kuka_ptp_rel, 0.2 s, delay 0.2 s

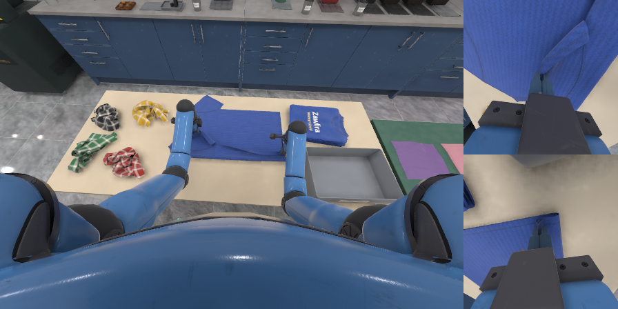R joints 9 13 91 0 -103 84, 517 -286 43, 3 0 -100, -100 6 -3, 4. L joints -1 28 76 1 -93 -93, 638 202 81, 18 -1 -98, -98 7 -18, 5. Torso joints 704. Base. Head 0 62. Camera 95 0 810, 47 0 -88, 0 -100 0

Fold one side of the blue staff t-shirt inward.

R: PTP_REL {A1 -0.20, A2 1.07, A3 -2.52, A4 -0.12, A5 0.85, A6 0.16}
R: GRIP(0.0)
L: PTP_REL {A1 -0.18, A2 4.54, A3 -10.74, A4 -0.14, A5 4.62, A6 0.14}
L: GRIP(6.4)
